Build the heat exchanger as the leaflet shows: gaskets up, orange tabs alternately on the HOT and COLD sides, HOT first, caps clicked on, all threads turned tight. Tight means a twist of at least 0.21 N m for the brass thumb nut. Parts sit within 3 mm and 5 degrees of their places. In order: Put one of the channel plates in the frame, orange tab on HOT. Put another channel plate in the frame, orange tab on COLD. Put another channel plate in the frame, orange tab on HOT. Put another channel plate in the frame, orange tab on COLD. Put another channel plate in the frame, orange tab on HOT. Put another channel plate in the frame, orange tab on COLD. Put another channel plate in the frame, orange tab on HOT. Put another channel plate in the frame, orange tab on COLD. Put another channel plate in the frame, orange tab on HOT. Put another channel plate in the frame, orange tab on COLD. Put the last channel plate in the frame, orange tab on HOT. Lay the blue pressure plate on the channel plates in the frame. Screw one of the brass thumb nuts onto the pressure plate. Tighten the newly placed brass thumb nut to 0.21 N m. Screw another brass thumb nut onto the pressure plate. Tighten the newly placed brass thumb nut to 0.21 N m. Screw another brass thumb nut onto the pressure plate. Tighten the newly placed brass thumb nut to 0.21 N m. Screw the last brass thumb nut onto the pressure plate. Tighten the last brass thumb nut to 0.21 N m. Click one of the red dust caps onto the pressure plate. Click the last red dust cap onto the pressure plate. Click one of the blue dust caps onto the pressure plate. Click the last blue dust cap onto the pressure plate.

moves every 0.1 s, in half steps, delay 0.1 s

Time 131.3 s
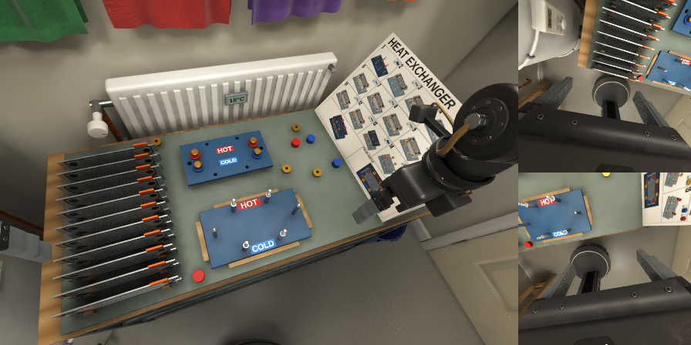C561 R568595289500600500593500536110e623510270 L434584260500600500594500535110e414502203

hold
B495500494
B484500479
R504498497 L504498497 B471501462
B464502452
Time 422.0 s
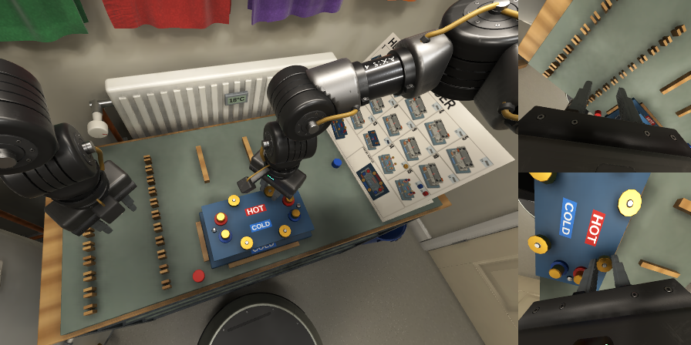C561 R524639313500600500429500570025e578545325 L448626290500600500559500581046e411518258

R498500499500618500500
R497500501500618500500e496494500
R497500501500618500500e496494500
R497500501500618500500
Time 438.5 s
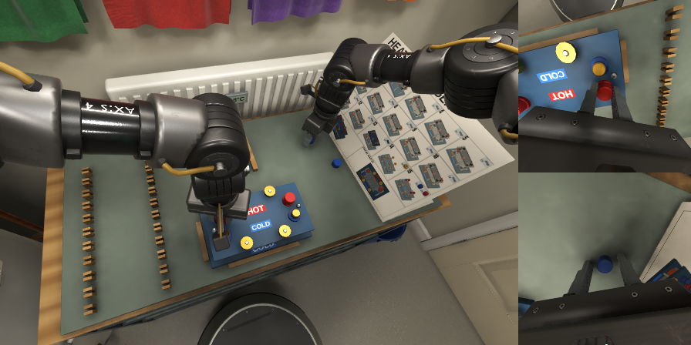C561 R561657368500600500566500575046e591553326 L496638295500600500401500511025e445540280

R500500500500500500460
R500500500500500500468
hold
hold
R499496497 L498496499
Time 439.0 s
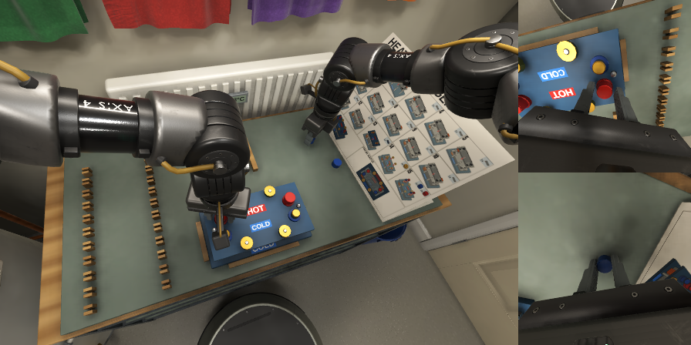C561 R561656368500600500566500575025e591553326 L496637295500600500401500511036e445539280

R496472491500492500500 L493468501
R488446483500484500500 L477440506
R479442471500472500500e514442507 L444446517e454448479
R469458460500464500500 L411470525500500500510
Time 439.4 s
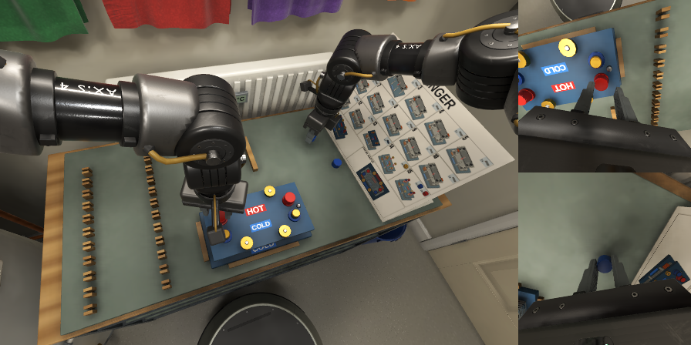C561 R559650366500600500561500579025e593548326 L493630296500600500401500511036e443535279

R465472453500458500500 L390490532
R463478454500456500500 L386496534
R464478455498456499500 L387496537
R467476454498456499500 L391494534
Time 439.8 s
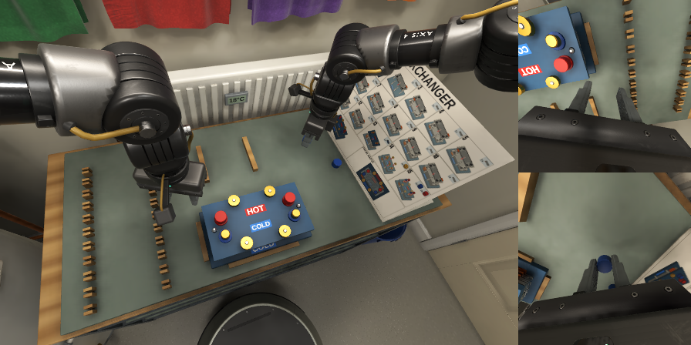C561 R553644358500600500536500593025e594540327 L473628303500600500401500511046e430530273

R468476452500456500500 L389492533
R467476454500458500500 L390494532
R465476453500458500500e480466499 L386494534
R466476456500458500500e477466497 L396494533
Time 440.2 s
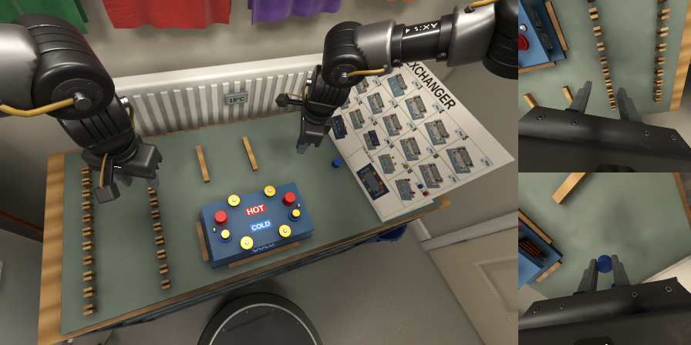C561 R546640349500600500508500600025e592535327 L451626309500600500401500511046e419529267

R467476454500456500500 L430494523
R467476454498456499500 L471498508
R467474454497458501500
R467476454499458502500
